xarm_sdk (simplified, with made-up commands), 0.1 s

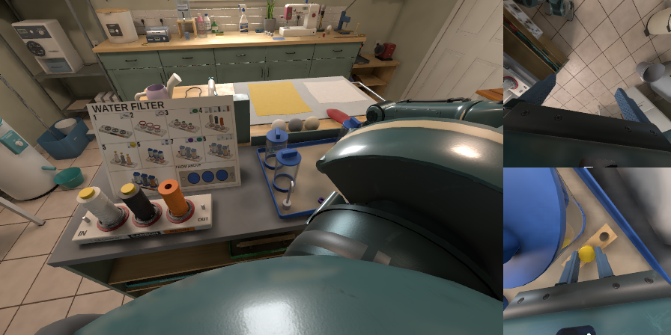R 186 -701 919, 8 -15 -99, -89 -45 0, 29. L 330 419 1206, 0 0 -100, 0 100 0, 110. Base. Head -45 46. Camera 87 -57 1403, 49 -49 -72, -71 -71 0
right.set_servo_cartesian([186.1, -700.5, 918.9, -179.8, -9.9, -63.0])
right.set_gripper_position(222)
left.set_servo_cartesian([330.2, 418.7, 1206.5, 180.0, 0.0, -179.9])
left.set_gripper_position(850)
base.move(0.0, 0.0, 0.0)
head.move(-44.9, 45.7)

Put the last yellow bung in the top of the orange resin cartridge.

right.set_servo_cartesian([186.8, -698.4, 959.9, -179.8, -9.8, -63.1])
right.set_gripper_position(181)
left.set_servo_cartesian([330.1, 418.9, 1206.2, 180.0, 0.0, -179.9])
head.move(-44.8, 45.7)
